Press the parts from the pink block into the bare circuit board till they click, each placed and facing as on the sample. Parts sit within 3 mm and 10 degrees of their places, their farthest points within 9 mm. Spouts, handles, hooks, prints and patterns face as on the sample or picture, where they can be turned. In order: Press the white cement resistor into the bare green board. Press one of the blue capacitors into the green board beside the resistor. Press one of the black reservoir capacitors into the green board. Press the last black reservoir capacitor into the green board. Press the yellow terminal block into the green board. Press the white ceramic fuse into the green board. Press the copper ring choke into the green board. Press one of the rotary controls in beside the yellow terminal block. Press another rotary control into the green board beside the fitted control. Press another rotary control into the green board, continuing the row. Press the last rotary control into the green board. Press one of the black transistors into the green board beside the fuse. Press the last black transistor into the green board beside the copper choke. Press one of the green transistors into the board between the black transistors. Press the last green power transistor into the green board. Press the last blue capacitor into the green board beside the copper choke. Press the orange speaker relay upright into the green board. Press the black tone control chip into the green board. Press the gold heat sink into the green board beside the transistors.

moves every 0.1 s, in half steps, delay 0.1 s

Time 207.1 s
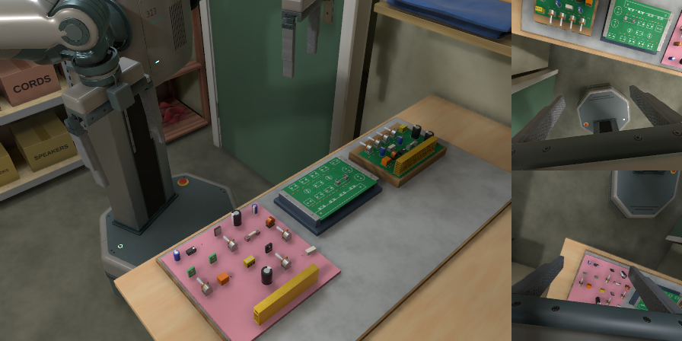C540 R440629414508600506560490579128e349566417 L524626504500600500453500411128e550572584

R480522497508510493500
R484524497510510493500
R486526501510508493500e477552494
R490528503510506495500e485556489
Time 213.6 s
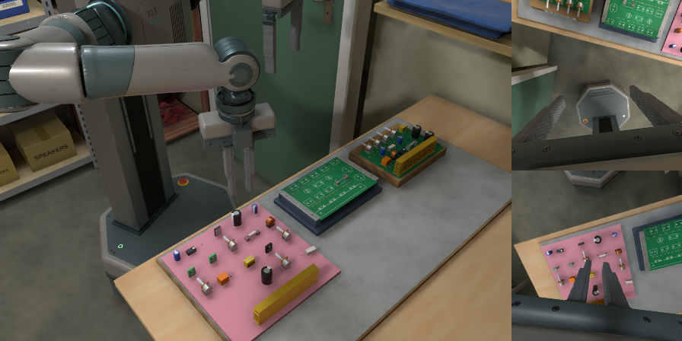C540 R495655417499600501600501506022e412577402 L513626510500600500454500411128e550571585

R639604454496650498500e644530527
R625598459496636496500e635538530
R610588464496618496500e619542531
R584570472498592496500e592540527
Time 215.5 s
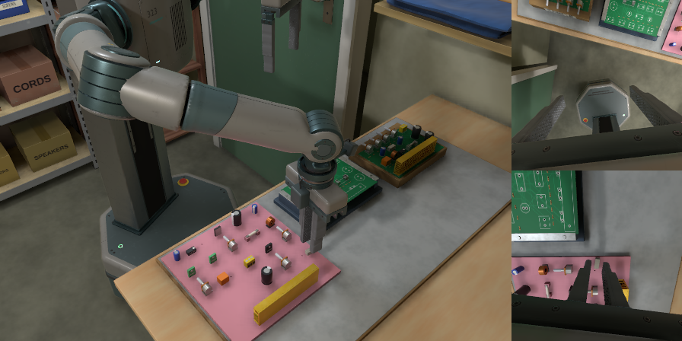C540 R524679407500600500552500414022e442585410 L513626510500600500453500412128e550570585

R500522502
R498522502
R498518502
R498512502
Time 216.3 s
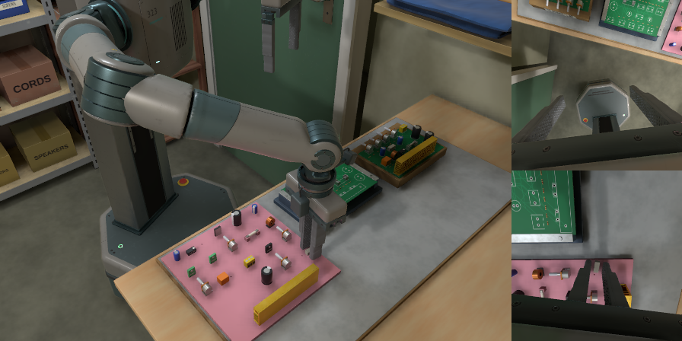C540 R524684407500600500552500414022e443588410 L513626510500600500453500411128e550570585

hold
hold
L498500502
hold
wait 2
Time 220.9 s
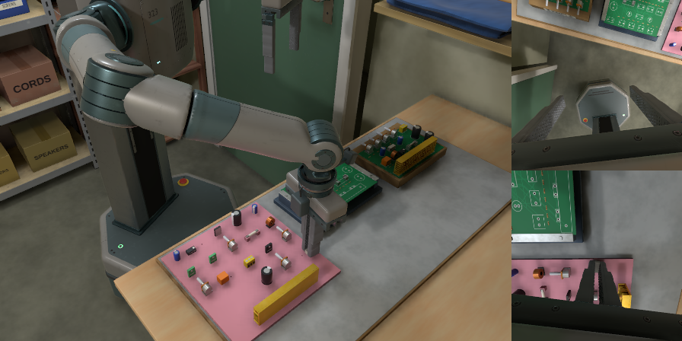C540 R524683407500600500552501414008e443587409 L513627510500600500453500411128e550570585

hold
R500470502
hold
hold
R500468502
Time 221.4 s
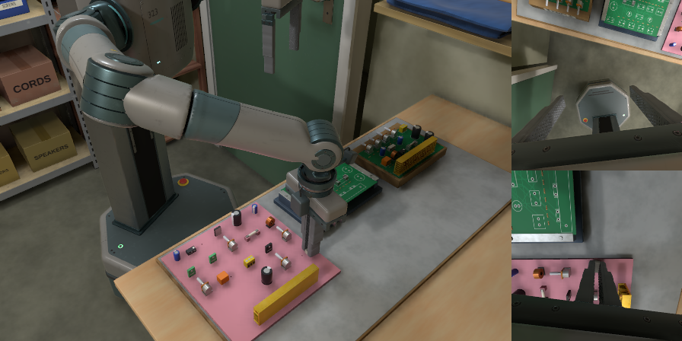C540 R524683407500600500552500414008e442587409 L513627510500600500453500411128e550570585

hold
hold
hold
hold
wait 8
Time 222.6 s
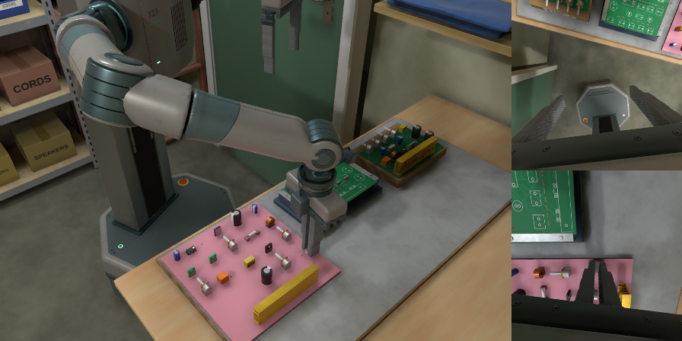C540 R524683407500600500552500414008e442587409 L513627510500600500453500411128e550570585

hold
hold
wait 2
R500468504
hold
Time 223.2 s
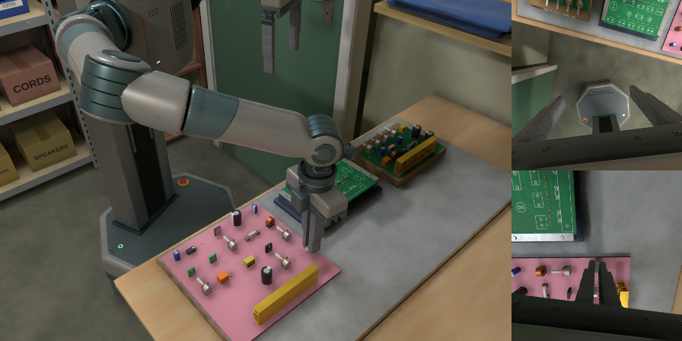C540 R524679407500600500552500414008e442585410 L512626510500600500453500412128e550570585

hold
hold
hold
hold
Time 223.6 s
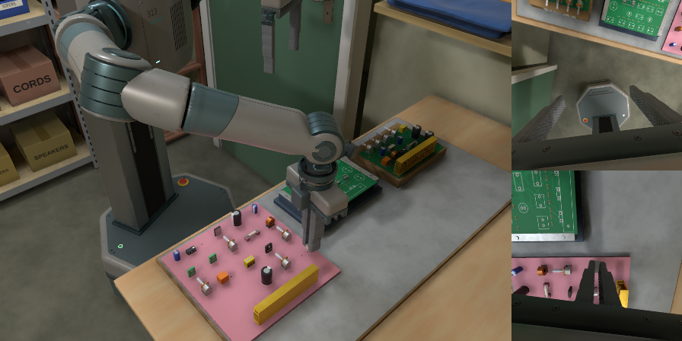C540 R524679407500600500552500414008e442586410 L513627510500600500453500411128e550571585

hold
hold
hold
R501484508
R501470518
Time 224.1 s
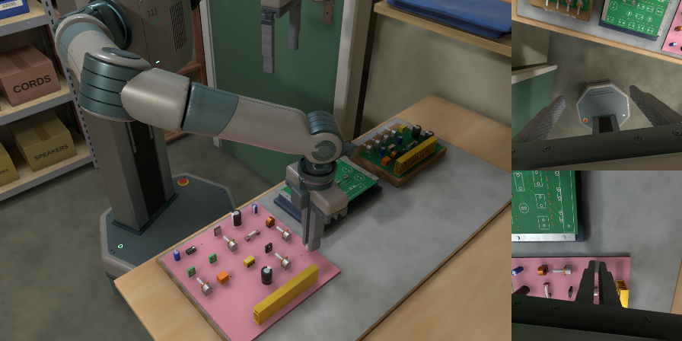C540 R524679407500600500552500414008e442586410 L513626510500600500453500411128e550571585

R505452538500496500500
R509444562500494500500
R515452591500490500500
R521466617500488500500e534468528
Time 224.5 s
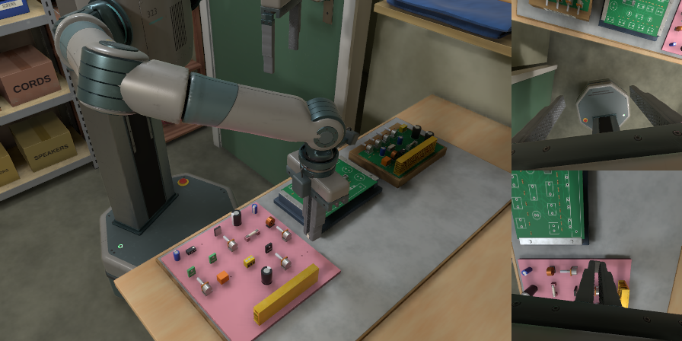C540 R525672413500600500553500415008e443581411 L513626510500600500453500411128e550571585

R524480639500486500500e551472536
R525490651500486500500e559476542
R523500645500486500500e561486542
R519506627502488500500e559494540
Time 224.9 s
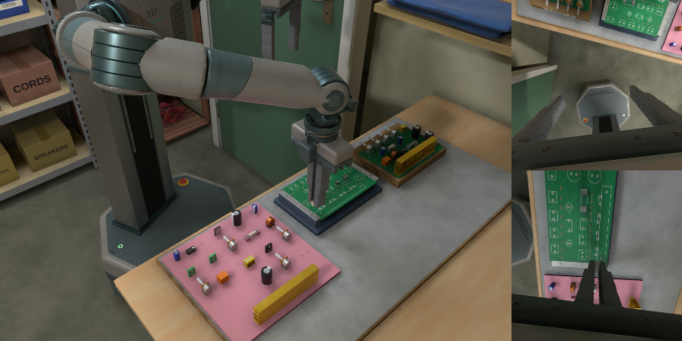C540 R529669435500600499560499420008e451576417 L513626510500600500453500411128e550570585

R515514599502490500500
R511518573
R507514544
R502508524
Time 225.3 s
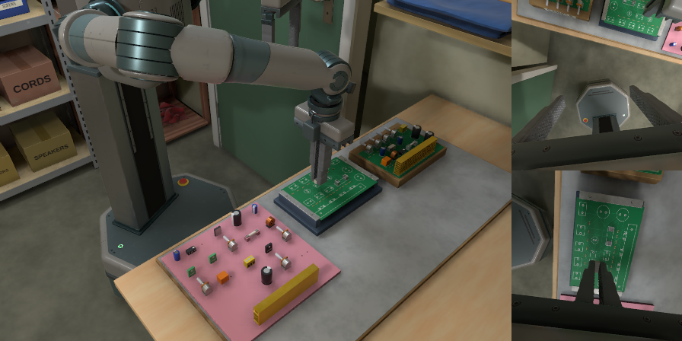C540 R532672450500600500564500423008e457576422 L513626510500600500453500412128e550570585

hold
hold
hold
hold
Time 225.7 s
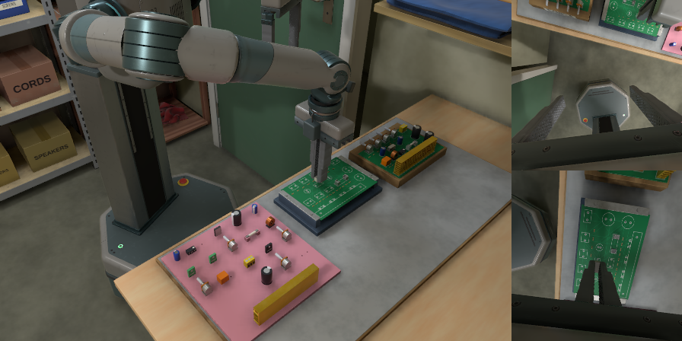C540 R532673452500600500564500423008e458576422 L513626510500600500453500412128e550570585

hold
hold
R500498500
hold
hold
R498496500
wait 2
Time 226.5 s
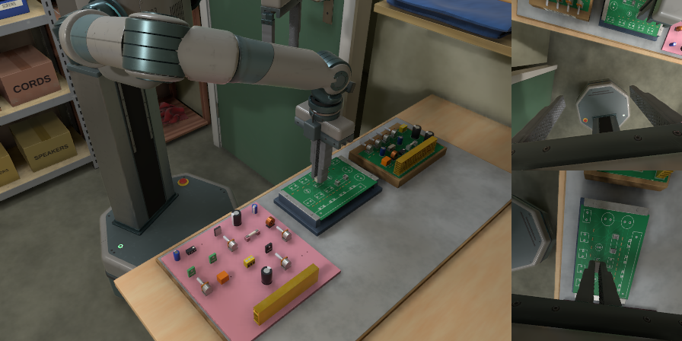C540 R533673452500600500564500423008e458576422 L513626510500600500453500411128e550570585

R498502502
R498508502
R498512502
R498512502
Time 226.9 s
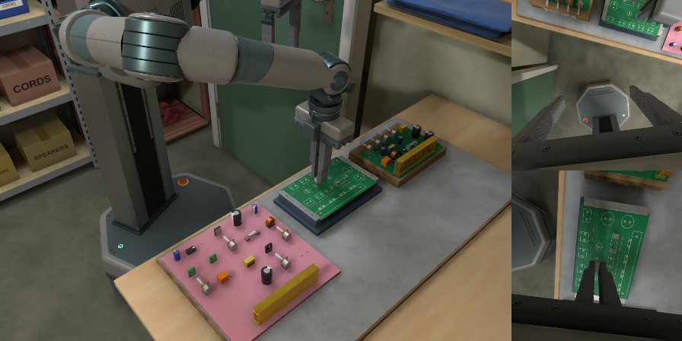C540 R532673452500600500564500423008e458577422 L513626510500600500453500411128e550570585

R498510502
R498510502
R498508502
R500508502
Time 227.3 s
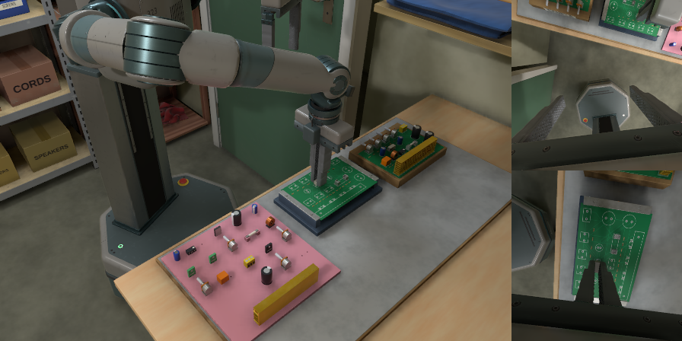C540 R532675452500600500564500423008e458578422 L513626510500600500453500411128e550570585

R500510502500498500500
hold
hold
hold
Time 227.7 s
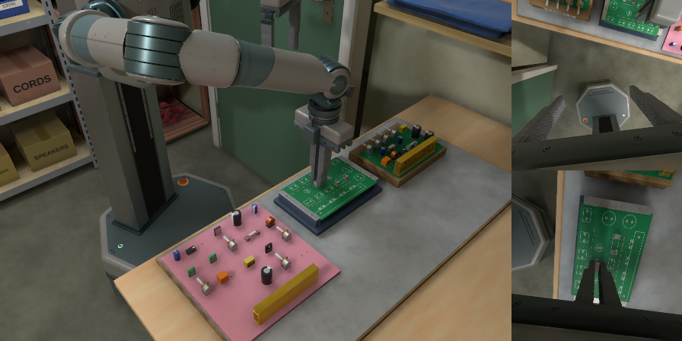C540 R532675452500600500564500423008e459578422 L512626510500600500453500412128e550571585

hold
hold
hold
hold
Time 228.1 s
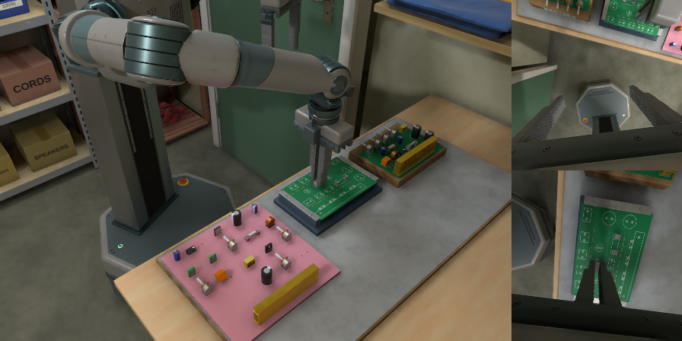C540 R532675452500600500564500424008e459578422 L512626510500600500453500412128e550571585

hold
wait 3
R498502502
R500498502
R500494502
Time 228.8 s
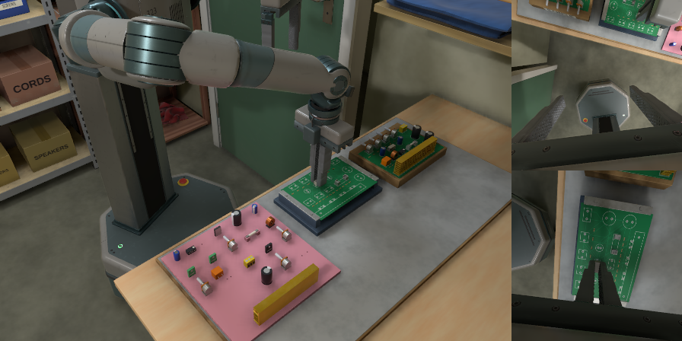C540 R532675452500600500565500424008e459578422 L513626510500600500453500411128e550571585

hold
R498492504
hold
R498498502
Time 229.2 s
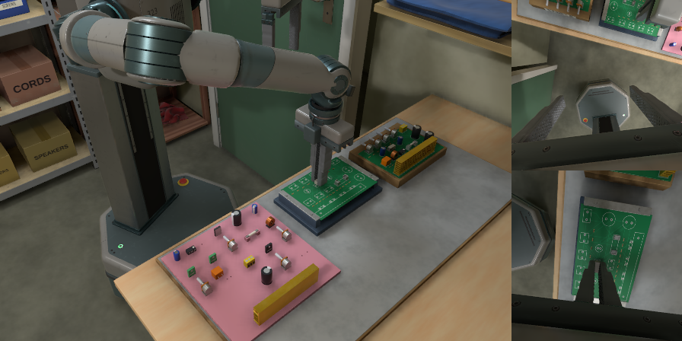C540 R533675452500600500565500424008e458578422 L513626510500600500453500411128e550570585

R500502502
R500506502
R498506502
R498506502
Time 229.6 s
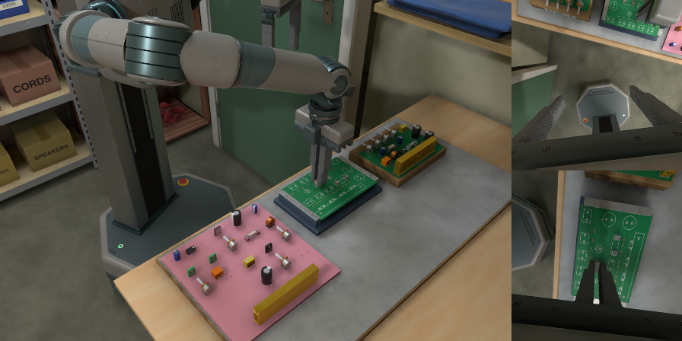C540 R533675452500600500565500424008e459578422 L513626510500600500453500412128e550570585

R498508502
hold
R498510502
hold
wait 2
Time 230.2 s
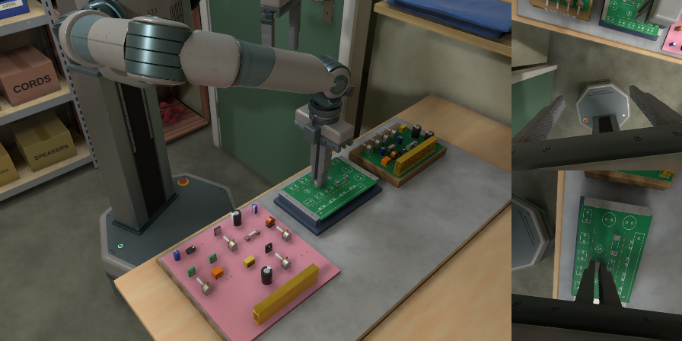C540 R533675452500600500564500424008e459578422 L513626510500600500453500411128e550571585

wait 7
R498504502
R498498502
R498494500
hold
R496492500
R496494502
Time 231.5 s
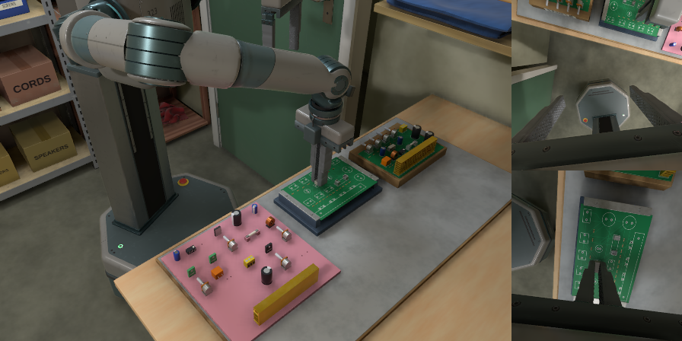C540 R533675452500600500565500424008e458578422 L513626510500600500453500411128e550571585

R496498502
R498502502
R498506502
R498506502
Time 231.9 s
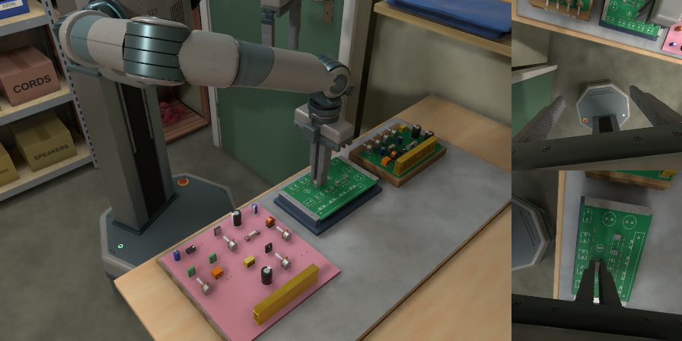C540 R532675452500600500565500424008e458578421 L513626510500600500453500412128e550570585

R498508502
R498506502
R498504502 L498498502
hold
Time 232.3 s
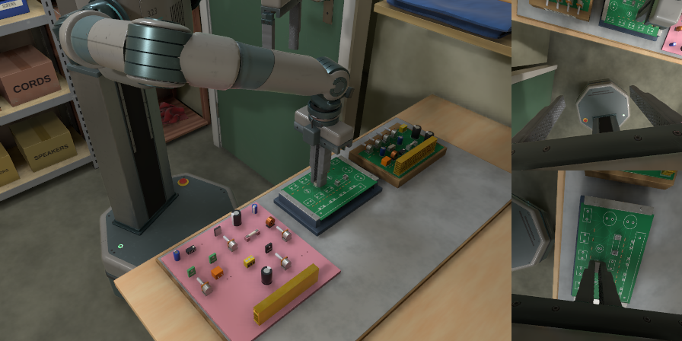C540 R532676452500600500565500424008e458579421 L513626510500600500453500411128e550570585

hold
hold
hold
R498504502
R498506502
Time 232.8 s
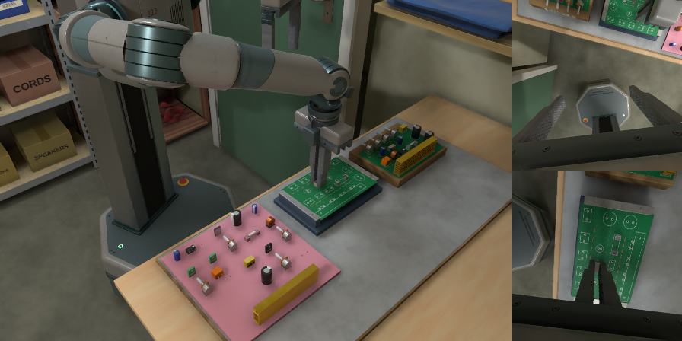C540 R532676452500600500565500424008e458579421 L513626510500600500453500411128e550570585

hold
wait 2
R500504500
R498506500
R496506500
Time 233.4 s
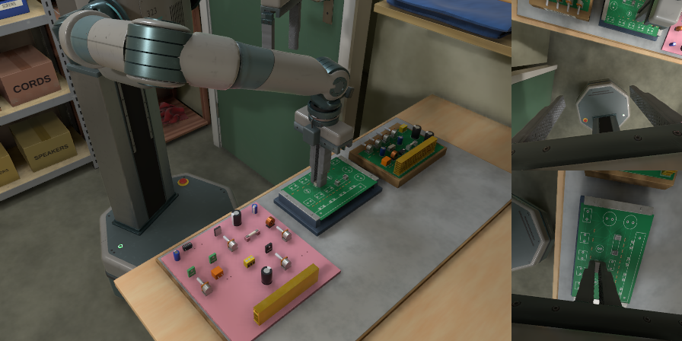C540 R532676452500600500565500424008e459579421 L513626510500600500453500412128e550570585

hold
R494504502
hold
R496506504
R498506504
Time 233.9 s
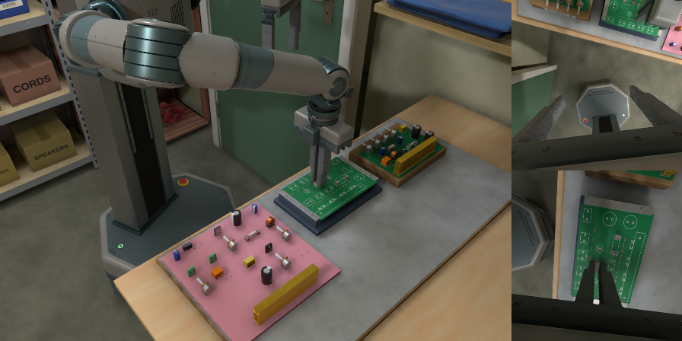C540 R532676452501600500564499424008e458579421 L513626510500600500453500411128e550570585

hold
hold
R500504504
R500506502
R502506502
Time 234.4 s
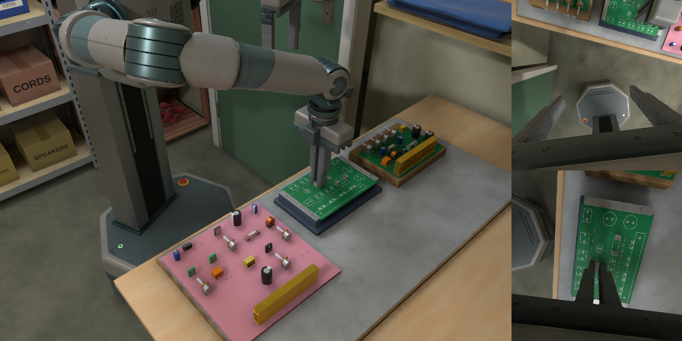C540 R532676452500600500564500424008e459579422 L513626510500600500453500412128e550570585

R500504500
R500506498
hold
R498504496
R496506496
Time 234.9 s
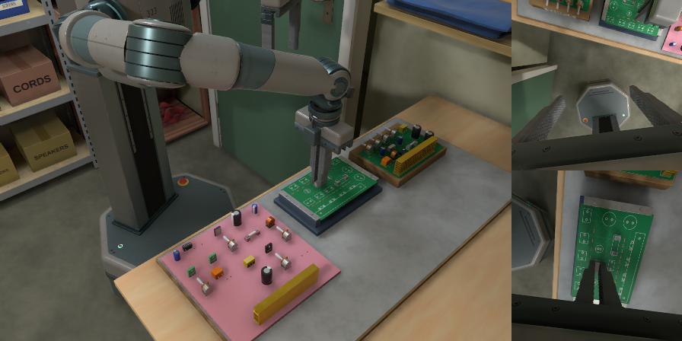C540 R533676452500600500565500424008e459579421 L513626510500600500453500411128e550570585

R494506496
hold
R492506499
R492506499
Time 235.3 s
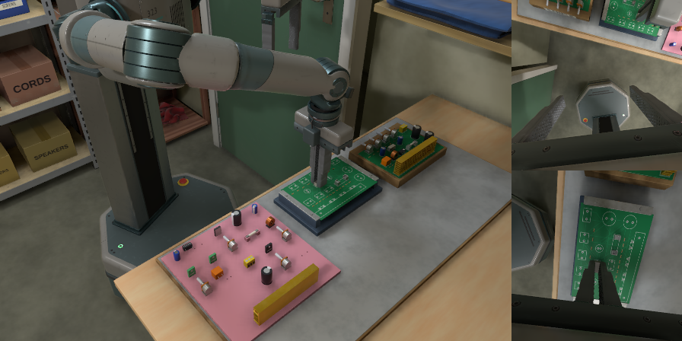C540 R532676452501600500565500424008e458579421 L513626510500600500453500411128e550570585

R490506499
R490506501
R490506503
R488506505
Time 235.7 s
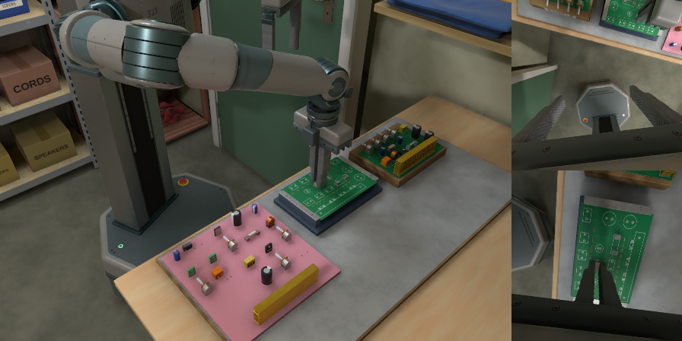C540 R532676452501600500564499424008e458579421 L513626510500600500453500411128e550570585

hold
R490506505
R492506507
hold
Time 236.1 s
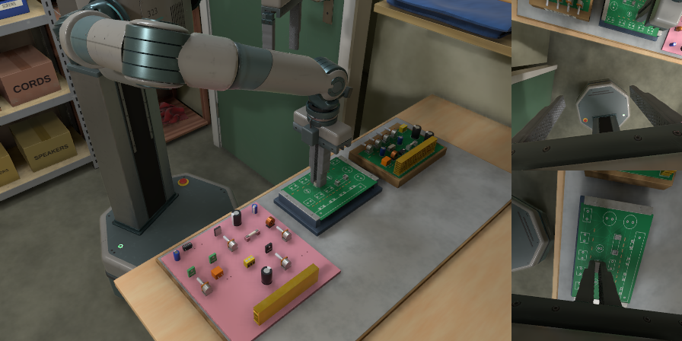C540 R532676452502600500564499423008e457579421 L513626510500600500453500412128e550570585

R493508509
hold
R497506510
hold
R499506508
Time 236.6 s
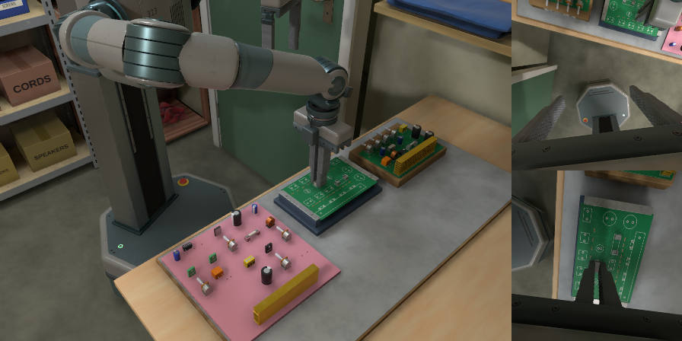C540 R532676452501600499564499423008e458578421 L513626510500600500453500412128e550570585

R501506508
hold
R503506508
R502506506
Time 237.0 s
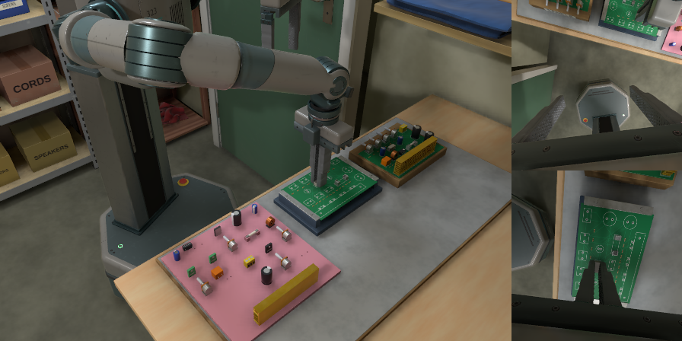C540 R532676452500600499564499423008e459579422 L512626510500600500453500412128e550570585

R502506504
R504506502
R504504500
hold
